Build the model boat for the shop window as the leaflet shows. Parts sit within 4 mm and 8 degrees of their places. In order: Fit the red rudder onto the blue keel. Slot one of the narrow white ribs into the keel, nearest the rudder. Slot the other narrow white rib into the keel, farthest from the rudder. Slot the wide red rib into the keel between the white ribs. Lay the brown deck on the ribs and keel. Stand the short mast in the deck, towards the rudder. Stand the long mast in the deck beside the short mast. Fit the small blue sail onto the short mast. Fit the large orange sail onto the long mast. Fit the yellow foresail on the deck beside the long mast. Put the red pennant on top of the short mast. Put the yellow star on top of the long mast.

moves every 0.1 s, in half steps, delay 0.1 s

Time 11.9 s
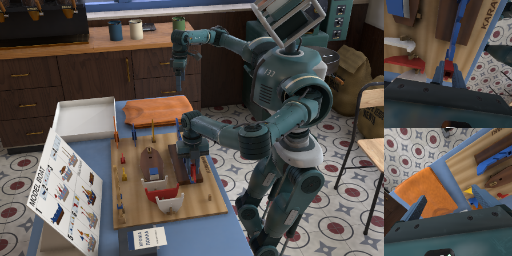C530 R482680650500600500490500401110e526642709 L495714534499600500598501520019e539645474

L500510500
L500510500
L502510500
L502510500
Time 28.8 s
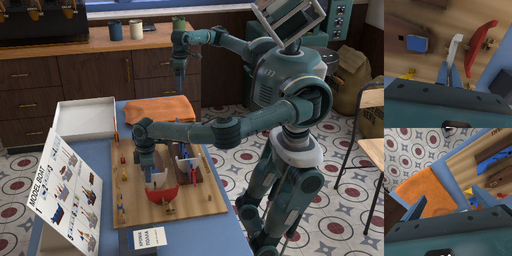C530 R482680650500600500490500401110e526642709 L454717529499600500520500402007e521650496

L507414519e500450500
L516426549
L524448576
L531472593502500500500
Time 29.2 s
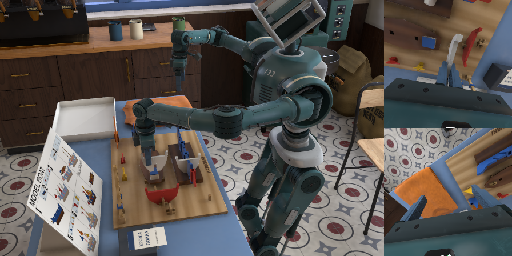C530 R482680650500600500490500401110e526642709 L456700534499600500520500402007e521641496

L532484597
L532488599
L532488599
L532488599
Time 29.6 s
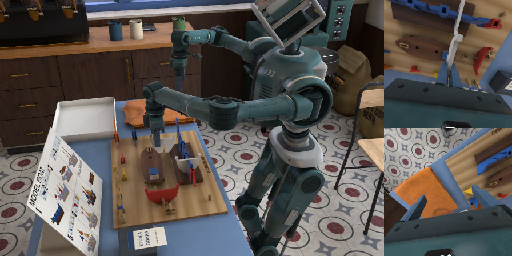C530 R482680650500600500490500401110e526642709 L463695555499600501520501402007e518638503

L532486599
L532486599
L532492597
L530498595
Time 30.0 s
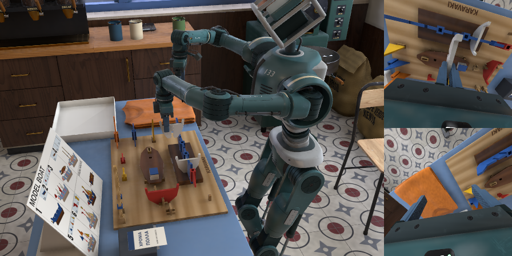C530 R482680650500600500490500401110e526642709 L469693575499600500520501402007e514636516

L525516582
L519542560
L511550535502500500500
L505542514
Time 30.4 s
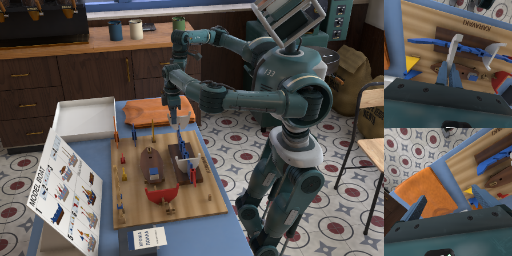C530 R482680650500600500490500401110e526642709 L476696595500600500520500402007e512638529

L502526504
hold
hold
hold
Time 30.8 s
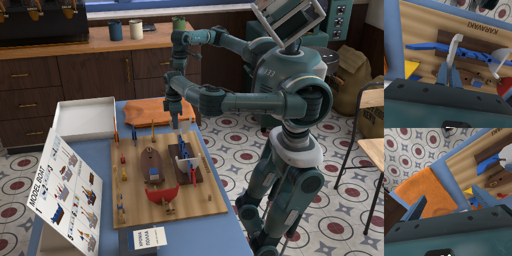C530 R482680650500600500490500401110e526642709 L477703597500600501520501402007e512642530

L498506500
L498514500498500498500
L500522500
L500526502
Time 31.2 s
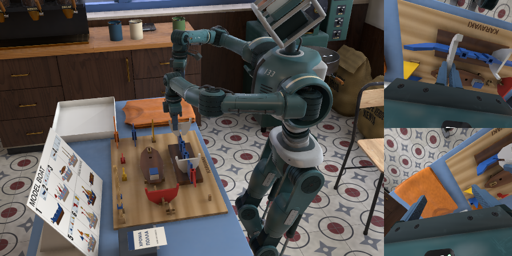C530 R482680650500600500490500401110e526642709 L477705597500600500520500402007e512642531

L500528500
L500528500
L500524500
L502518500
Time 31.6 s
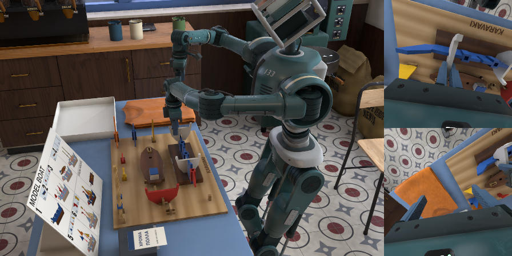C530 R482680650500600500490500401110e526642709 L476711597501600500520500402007e512646532

L500510500
hold
L500500500
hold
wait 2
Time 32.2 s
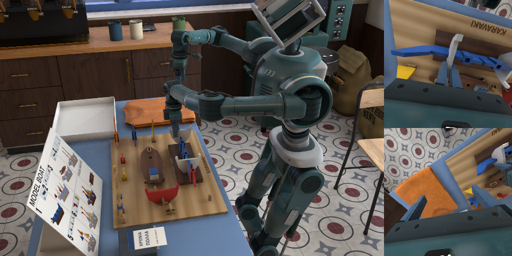C530 R482680650500600500490500401110e526642709 L477713597500600500520500402007e512647532

L498500498
L498504498
L498508500
L500512500
L500512500
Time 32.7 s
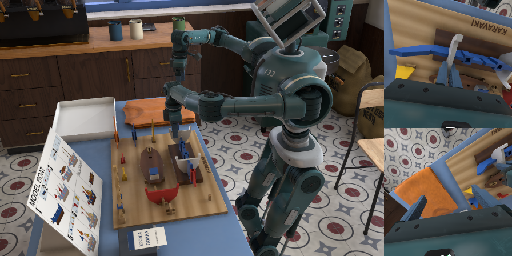C530 R482680650500600500490500401110e526642709 L476714597501600500520500402007e512648532

L500510500
L500510500
L500512500
L500512500
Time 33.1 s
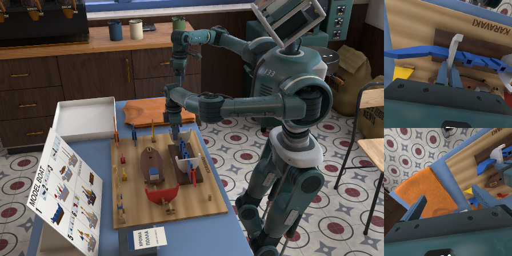C530 R482680650500600500490500401110e526642709 L476716597500600500520500402007e512649532

L500510500
L502510500
L502512500
L500512500
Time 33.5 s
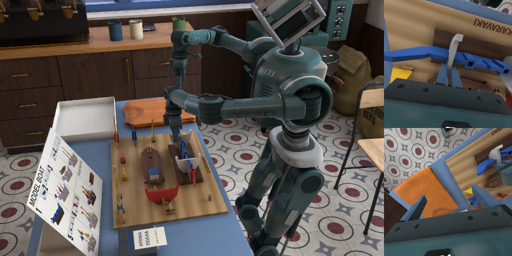C530 R482680650500600500490500401110e526642709 L476719597500600500520500402007e512650532

L500510500
L500510500
hold
hold
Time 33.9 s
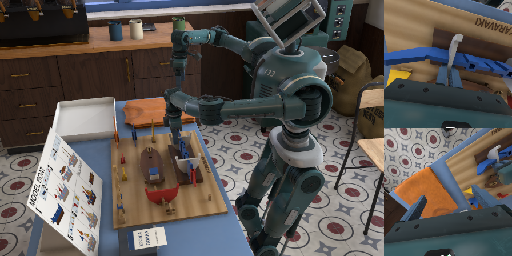C530 R482680650500600500490500401110e526642709 L476721597500600500520500402007e512652533

L500502500498500500525
hold
hold
hold
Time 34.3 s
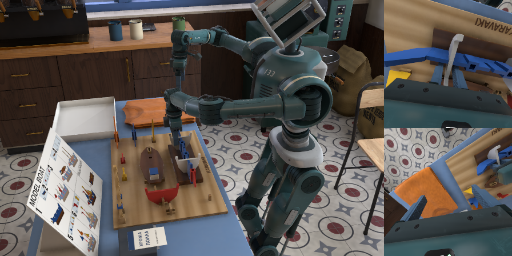C530 R482680650500600500490500401110e526642709 L476721597501600499520499402027e512652533

hold
hold
L500498500
L500488500
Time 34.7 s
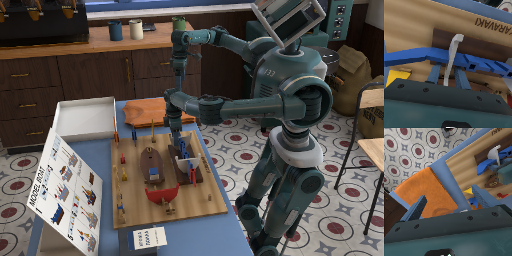C530 R482680650500600500490500401110e526642709 L476721597501600499520499402032e512652533

L500474500
L500450500
L498432496e499458490
L494432473e502456470
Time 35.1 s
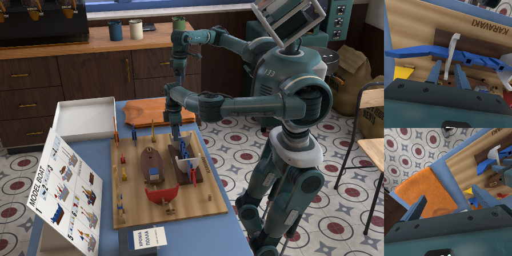C530 R482680650500600500490500401110e526642709 L476713597500600500520500402032e512648532

L490446445e504464450
L484474420
L482500406
L484514400
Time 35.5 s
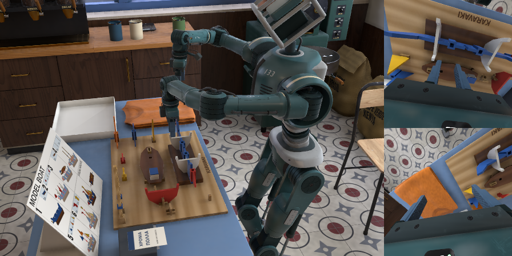C530 R482680650500600500490500401110e526642709 L474703586500600500520500402032e513641522

L484514400
L482512402
L482512402
L482512402
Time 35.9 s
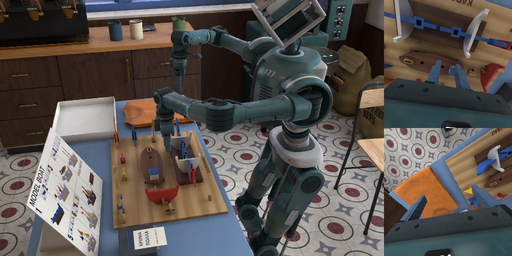C530 R482680650500600500490500401110e526642709 L470707562500600500520500402032e517642506

L482512402
L482512400
L484514400
L484514402
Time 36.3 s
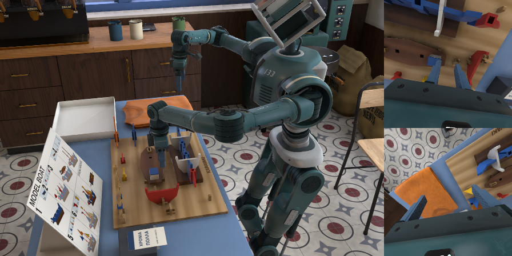C530 R482680650500600500490500401110e526642709 L466709539500600500520500402032e523644494

L482514404
L485522414
L489532433
L493532461
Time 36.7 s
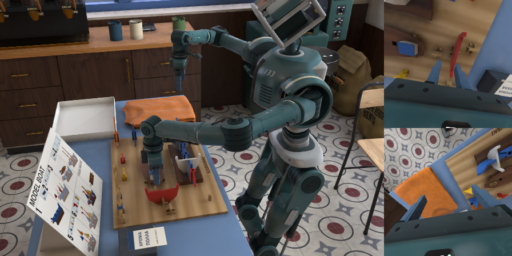C530 R482680650500600500490500401110e526642709 L462714520500600500520500402032e528646486

L497526486
L500516498
hold
hold
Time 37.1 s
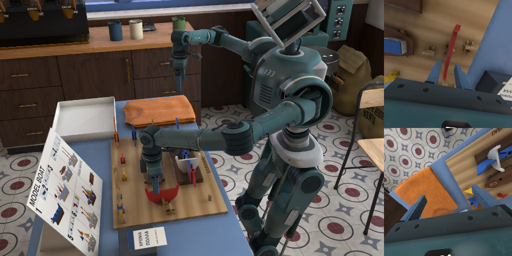C530 R482680650500600500490500401110e526642709 L462718516500600500520500402032e529649485

hold
hold
L498498502
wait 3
L500508500
L500518500
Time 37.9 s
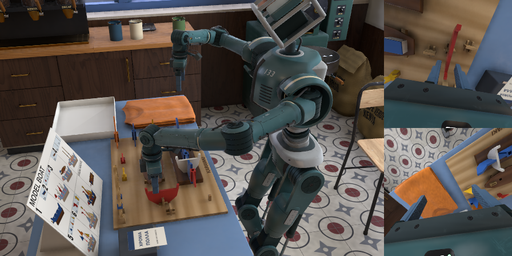C530 R482680650500600500490500401110e526642709 L462718517500600500520500402032e528649485

L502530502
L502534502502498502500
L500530500
L500520498
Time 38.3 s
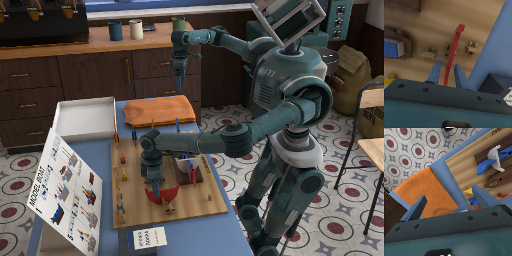C530 R482680650500600500490500401110e526642709 L462724517500600500520500402032e528652486

L500512500
hold
hold
hold
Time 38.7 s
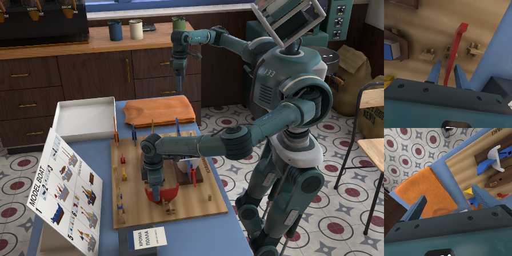C530 R482680650500600500490500401110e526642709 L462727517499600501521501402032e528653486

L500500500500500500468
hold
hold
hold
hold
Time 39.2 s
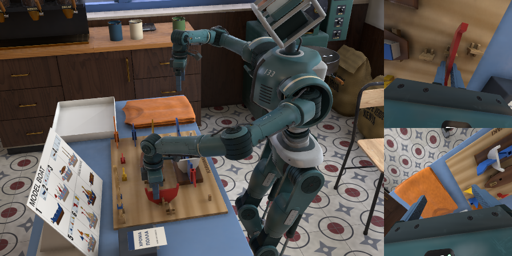C530 R482680650500600500490500401110e526642709 L462727517499600501521501402009e528653486

hold
L500494500
L500484500
L500474500e498482498
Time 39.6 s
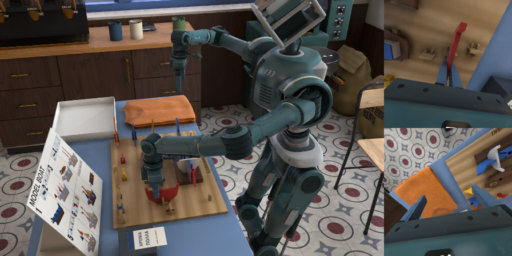C530 R482680650500600500490500401110e526642709 L462726517499600501521501402007e528653486

L500468500e498480498
L500464500e504480494
L500458500
L500444500
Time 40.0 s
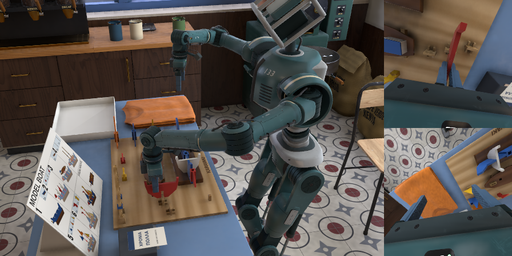C530 R482680650500600500490500401110e526642709 L462719517499600501521501402007e529649485

L500424502
L505418518
L514428545
L522450570
